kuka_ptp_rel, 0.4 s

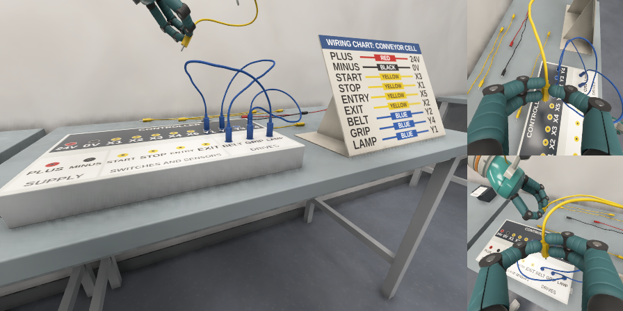R joints 117 60 -69 100 83 -51 120, 614 4 1121, 56 57 -60, 71 -70 -1, 5, tips 0 -13 130, 12 8 130, -12 12 131. L joints 104 53 -54 64 102 -68 66, 705 99 1056, 36 -58 -73, -85 -53 1, 5, tips 0 13 131, 12 -8 131, -12 -11 132. Torso joints 417. Base. Head 0 23. Camera 193 0 983, 92 0 -39, 0 -100 0

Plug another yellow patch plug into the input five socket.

R: PTP_REL {A1 -0.08, A2 0.04, A3 0.01, A4 -0.08, A5 0.09, A6 0.06, A7 -0.15}
R: GRIP(0.0)
L: PTP_REL {A1 0.06, A2 -0.15, A3 -0.05, A4 -0.21, A5 -0.03, A6 -0.02, A7 -0.05}
L: GRIP(0.0)
SET_base({forward -26.8, left 56.6, turn_left -2.47})
